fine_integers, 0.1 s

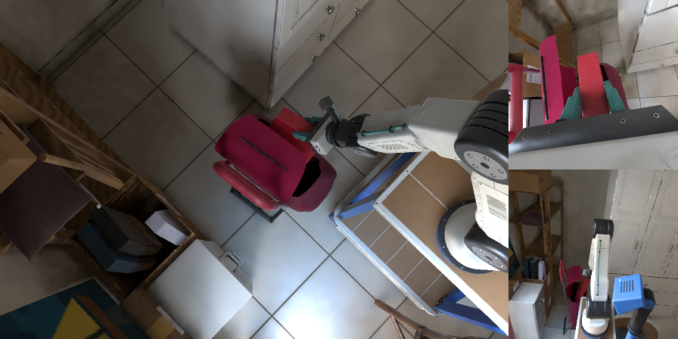R 324 -524 815, 20 -59 -78, -98 -12 -17, 39. Camera 639 -394 2151, -11 -11 -99, -70 71 0
32428,-52385,81515,19670,-18507,8436,3946

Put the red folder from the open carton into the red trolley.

32403,-52953,77704,19945,-18938,8164,0
